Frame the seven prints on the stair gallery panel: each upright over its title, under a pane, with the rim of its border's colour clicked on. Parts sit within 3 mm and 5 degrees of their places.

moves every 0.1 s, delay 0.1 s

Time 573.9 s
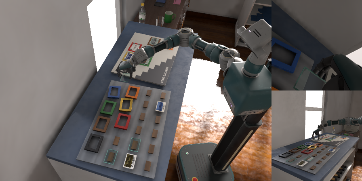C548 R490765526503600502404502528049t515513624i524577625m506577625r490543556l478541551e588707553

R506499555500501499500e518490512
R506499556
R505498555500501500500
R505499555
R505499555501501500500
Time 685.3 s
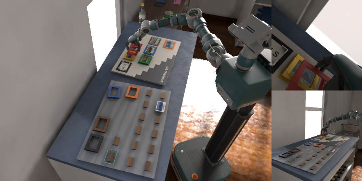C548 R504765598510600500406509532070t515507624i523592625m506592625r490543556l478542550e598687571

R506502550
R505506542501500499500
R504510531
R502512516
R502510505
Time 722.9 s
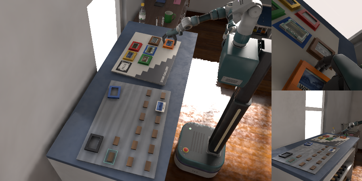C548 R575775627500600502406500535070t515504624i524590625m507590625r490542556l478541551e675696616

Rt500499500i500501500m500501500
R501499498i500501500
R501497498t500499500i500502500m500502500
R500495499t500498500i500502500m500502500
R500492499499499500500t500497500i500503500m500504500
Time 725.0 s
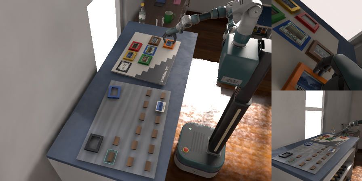C548 R574772627500600500406500533052t515513624i524580625m506581625r490540566l479539559e675696616

R500506499
R501508499
R501512499
R501515499t500501500m500502500
R502518498m500502501
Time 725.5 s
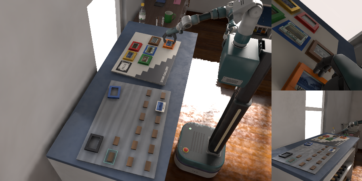C548 R574773627499600500406499533053t515511624i524580625m506579625r490540566l479539560e675696616

R502520499i500502501m500503501
R502520499t500502501
Rt500503501
Ri500503501m500503501
Rt500503501m500503501
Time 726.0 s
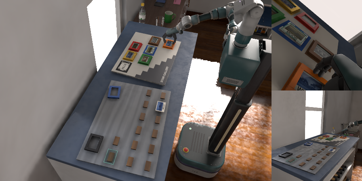C548 R574773627499600500406499533053t515511624i524579625m506580625r490540566l479539560e675697616

R502518499t500501501i500507501m500507502
R502508499t500494501i500514500m500514501
R502498499t500489500i500519499m500519500
R501492499t500486500i500520499m500519500
R499486496t500494499i500505499m500507499
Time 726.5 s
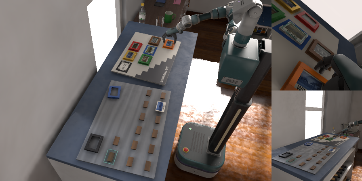C548 R575772627500600499406500533080t515502625i523597625m506598626r490540566l479539560e676696616

R499482486i500496500m500496499
R497482475t500501500i500494501m500493500
R494487462t500501500i500496500
R492493452500499500500i500498500
R491498448
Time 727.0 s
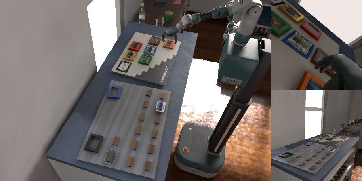C548 R572765612500600500406500533076t515501625i523592625m506593625r490540566l479539560e675696616

R491499447500499500500
R491500446500499500500
R492500446500498500500e476522502
R492500446e472524501
R491500446e466528499
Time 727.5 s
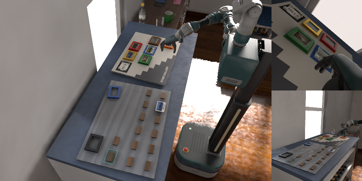C548 R567765584500600500405500531076t515502625i523592625m506592625r490540566l479539560e662708617

R491500446500499500500
R491500446
R491500446500499499500
R491500446500498499500
R492500446
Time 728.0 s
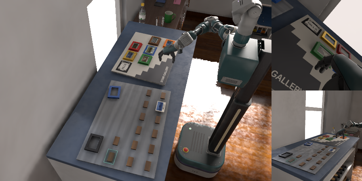C548 R561765555500600500404500529076t515502625i523592625m506592625r490540566l479539560e638726612

R492500446501499500500
R492500446e450523469
R491500446500499500500e452519466
R491500446e455517462
R492500446500499500500e458515458
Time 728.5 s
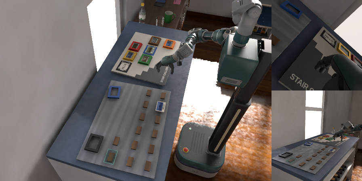C548 R556765527500600500404500528076t515502625i523592625m506592625r490540566l479539560e611739593

R492500446500498500500e462512456
R492500446e465509455
R491500447500499500500
R491499446e468497455
R492499446500499501500e465482460
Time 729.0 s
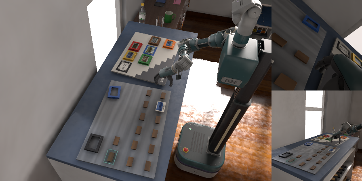C548 R551765498501600500403501526076t515502625i523592625m506592625r490540566l479539560e591743568

R492500447e464471463
R492501448500499500500e466467462
R492502449e471466461
R493507458500499500500e481475467
R495511469e491489475
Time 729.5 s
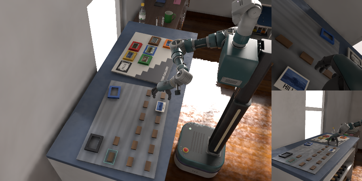C548 R546766471500600501403500524076t515502625i523592625m506592625r490540566l479539560e575727547

R498512483499499500500
R500510494
R501506500
R501502501
hold
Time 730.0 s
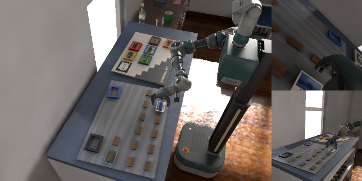C548 R546771467501600500403501523076t515502625i523592625m506592625r490540566l479539560e574728544

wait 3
R502500500
R502501501
hold
R501500500
hold
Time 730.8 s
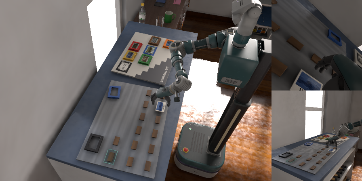C548 R546771467501600500403501523076t515502625i523592625m506592625r490540566l479539560e575728545

hold
R501504499t500504500i500494500m500495500
R501509500
R501511500t500504500i500495500m500495500
R501511500t500504500i500495500m500495500
R501508500t500504500i500495500m500495500
R501505500t500504500i500495500m500495500
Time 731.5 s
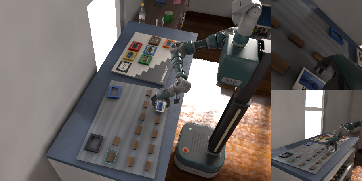C548 R546776467501600500403501523063t515507625i523584625m506585625r490540566l479539560e576730545

R501503499t500504500i500495500m500495500
R501501499t500504500i500495500m500495500
Rt500504500i500495500m500495500
Rt500504500i500495500m500495500
Rt500499500i500501500m500498500
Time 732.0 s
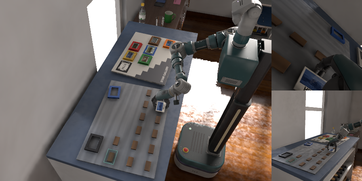C548 R546777467501600500403501523052t515511625i523577625m506578625r490540566l479539560e576731545

Rt501506500i500499500
Rt501512499i500496500m500496499r500500497l500500498
Rt501516498i500493499m500494498l501500497
Rm500493498r500500497
Rt500515498i499490499m500491498r500500497l501501497
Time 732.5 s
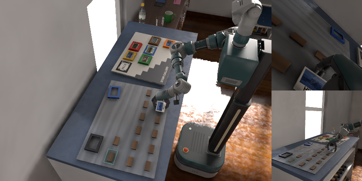C548 R546777467501600500403501523049t515513624i524577626m506577625r490540563l479539557e576731545

R501499500i499491499r500500497
R501495500r500500497l500500498
R500490501t501516498r500500497l500500498
R497482505
R492476512500501500500r500501498l500501498
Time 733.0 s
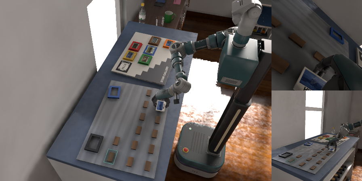C548 R546774468501600500403501523049t515513624i524576626m506577625r490540559l479540554e575729546

R484478525e497484522
R477484536501501499500e500484532
R472490543501502499500r499501499l500501499e505488536
R471495544500502499500e508491535
R472498543500502499500e509491534
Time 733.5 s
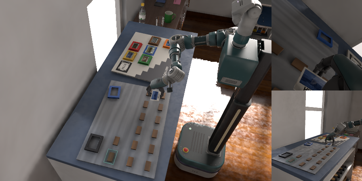C548 R534765485502600501403502526049t515513624i524576626m506577625r490541557l478541552e577722561

R472499543r500501499l500500499
R471500543500501499500
R471500544500502499500
R472499544501502499500r500502499
R472499543501502499500e508492518
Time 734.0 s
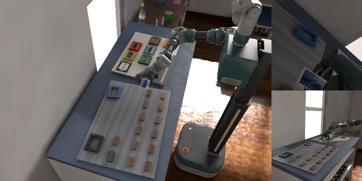C548 R519765509504600501404504529049t515513624i524576626m506577625r490542556l478542551e582719576

R471500542e507491516
R471500543500502499500
R472500543
R472499543501502500500
R472499543501502500500
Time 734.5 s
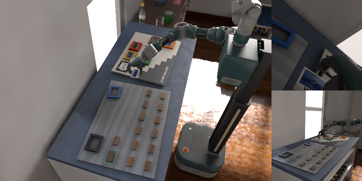C548 R503765534507600501405506531049t515513624i524576626m506577625r490543556l478542551e585715582

R471499542501502499500
R472501542e495492497
R473505540500501500500
R479511532500501500500
R486516522501501500500
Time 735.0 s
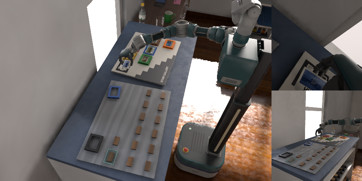C548 R488767557509600502406508534049t515513624i524576626m506577625r490543556l478542551e584713580

R493515510
R498512502
R501506499
hold
hold
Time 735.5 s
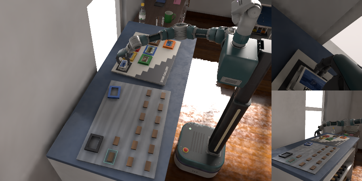C548 R485773561509600502407507535049t515513624i524576626m506577625r490543556l478542551e583715579

hold
hold
R501499497t502516498
hold
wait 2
R501502498499500499500
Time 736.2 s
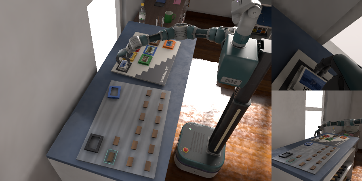C548 R485773561509600503407507535049t516512624i524576626m506577625r490543556l478542551e583715579

R501505498
R501505498499500500500
R501503499
R500501498
R500501497
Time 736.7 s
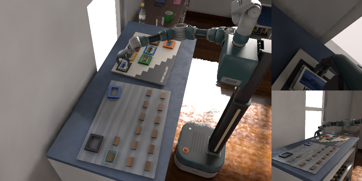C548 R485775561509600501407508535049t516512624i524576626m506577625r490543556l478542551e583716578

R500501497498500501500
R501501499497500501500
R500500499497500501500
R499500500498500502500
R500501500501500505500
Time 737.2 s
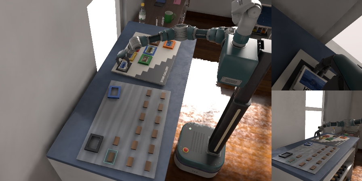C548 R484775561508600497407508535049t515512624i524576626m506576625r490543556l478542551e584717579

R501502499503500507500
R501501499502500505500
hold
R501500499
hold
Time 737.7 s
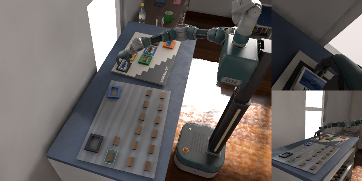C548 R484776561500600499406501535049t515511624i524576625m507576625r490543556l478542551e586719581

Rt501513499i500495499m500495499
Rt500504500i500498500m500498500
Rt500499500i500501500m500501500
Rt500499500i500501500
Rt500499500i500502500m500502500
Rt500498500i500503500m500503500
R501499499t500495500i500508500m500508500r500499501l500499501
Rt500491500i500516500m500516500r500499502
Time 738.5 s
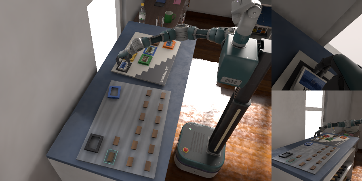C548 R484776561500600499406501535055t515508624i524578625m507578625r490543556l478542551e586719581

Ri500516499m500518499r500498506l500499504
Rt500497500i500508500r500499504
Ri500501500m500505500r500498506l501499506
R501498498i500498500m500497501r500499505
R501495498l501499504
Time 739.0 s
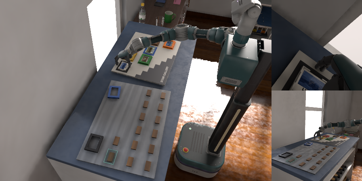C548 R484776561501600499406501535079t515501624i524593625m507597625r490540563l478540557e586719581

R501490498m500496500r500500502
R501482493500502500500r500500501
R502477485500503501500
R505478472501506501500e492490493
R507484460501509500500e488492485
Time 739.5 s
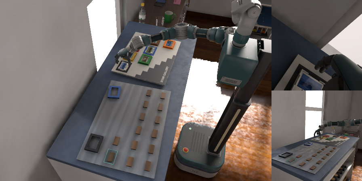C548 R485768557500600499407500538076t515501624i524592625m507592625r490540566l479539559e584715581

R508491453501510501500e484496478
R508496451501511501500e484500473
R508499452501511501500
R508501453501510500500
R507505460501509500500
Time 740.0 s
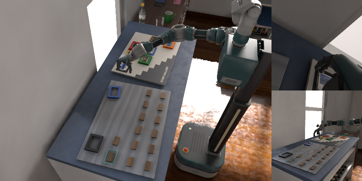C548 R488765532498600501417498555076t515501624i524592625m507592625r490540566l479539559e577715567

R506507468501507501500
R504508480501504500500
R502507490500502500500
R501505497500501500500
hold
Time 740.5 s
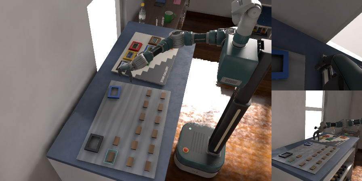C548 R490769520498600502422497563076t515501624i524592625m507592625r490540566l479539559e574718559

hold
hold
B500503503
R501499499 B502510510
B503521520
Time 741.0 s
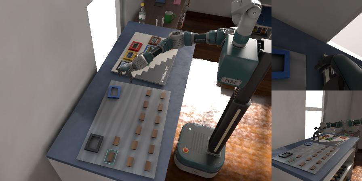C548 R489769518498600502422497562076t515501624i524592625m507592625r490540566l479539559e573718556

B505533530
B505543539
B506551547
B506556552
B507559555
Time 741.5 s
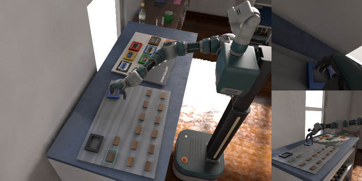C548 R477769470497600501413497549076t515501624i524592625m507592625r490540566l479539559e554718521

B507560556
B506560555
B506557553
B506551548
B505544542
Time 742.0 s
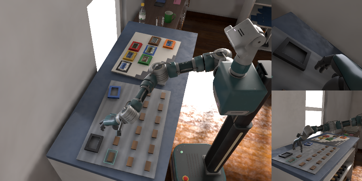C548 R473769405497600501405497531076t515501624i524592625m507592625r490540566l479539559e538718472

B504535533
B503525524
B502514513
hold
hold
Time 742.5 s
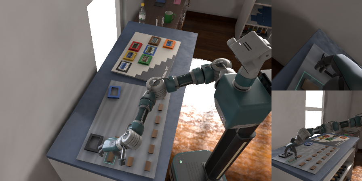C548 R475769380497600501403497523076t515501624i524592625m507592625r490540566l479539559e535718452

hold
hold
hold
hold
hold
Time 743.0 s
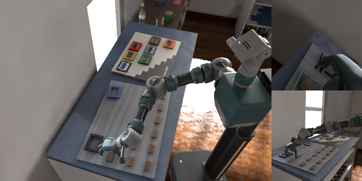C548 R475769381497600501403497523076t515501624i524592625m507592625r490540566l479539559e535718452

hold
R500506503t500501500i500497500m500498500
R499512506t500505500i500494500m500495500
R499516507i500494500m500495500
R499515504t500505500m500495500
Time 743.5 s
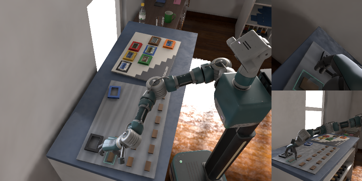C548 R474773383497600501403497523068t515505624i524587625m506588625r490540566l479539559e535720454

R500512501t500502500i500498500m500499500
R501507499t500507500i500496500m500496500r500500499l500500499
Rt500501500i500499500m500499500r500500501l500500501
Ri500501500
R501500500t500498500r500500501l500500501
hold
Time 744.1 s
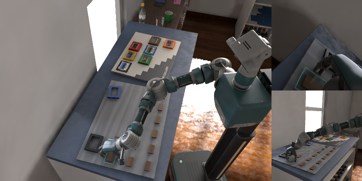C548 R474777384497600501403497523062t515508624i524585625m506585625r490540567l478539560e536722453

hold
hold
R501499501
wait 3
Rt500505500i500494500m500495500
hold
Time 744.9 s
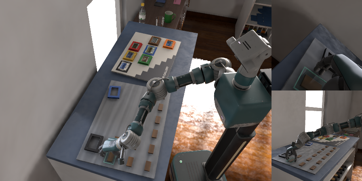C548 R474777384497600501403497523060t515509625i524584625m506584625r490540567l478539560e536722454

R502500498i500495500m500495500
Rt500504500i500495500m500495500
Rt500504500i500495500m500495500
R501499500t500501500i499500500m499500500
Rt500507499i499499500m500499499r500500498l501500499
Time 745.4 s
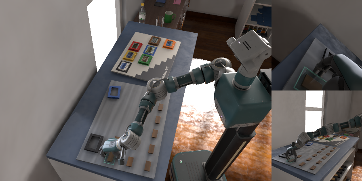C548 R474777384497600501403497523051t515512625i524578625m506579625r490540567l478539560e536722454

Rt501513499i499496500m500496499r500500497l501500497
Rt501515498i500493499m500493498r500500497
Rt501513498m500493499r500500497l501500497
Rt500514498i500491499m500491499r500500497l501500497
Rm500492499r500500497
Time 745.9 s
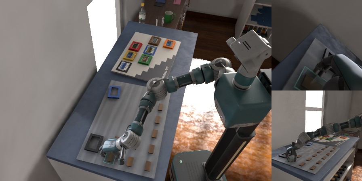C548 R474777384497600501403497523049t515514624i524578625m506579625r490540562l479539556e536722454

Rr500500497l500500498
Rt501515498r500500497l500500498
R501495500
R501489501r500501498l500501498
R501480507
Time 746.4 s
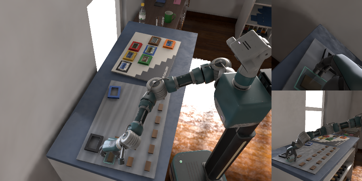C548 R474775384497600501403497523049t515514624i524578625m507578625r491540558l479539553e535721454

R502475516
R503477532r499501499l500501499e495489533
R504483546500501499500e497491545
R504490553e502496550
R504496555501501499500r500501499l500501499e506499549
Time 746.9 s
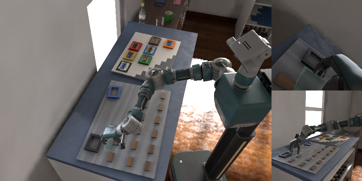C548 R475765403497600500403497524049t515514624i524578625m507578625r490541557l478541551e534717474

R504499554501501499500e509499548
R504500554e512499547
R504499554500501499500e515498546
R504499555500501498500e517495544
R504500554
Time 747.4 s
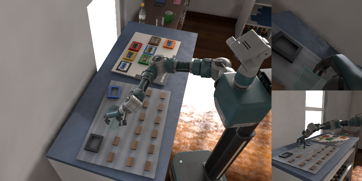C548 R477765433499600501403499526049t515514624i524578625m507578625r490542556l478542551e542715500

R504500554501501499500
R504500554
R504499554501501499500
R504499555e527490535
R504499555500501499500e527489532
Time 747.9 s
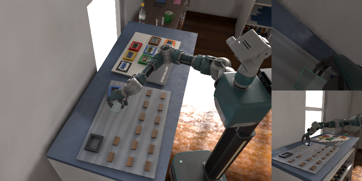C548 R479765463501600502404500527049t515514624i524578625m507578625r490542556l478542551e555712521

R504499554500501499500e528491529
R504499554500501499500e528492526
R504499554e527490523
R504499554501501500500
R504499554501502499500
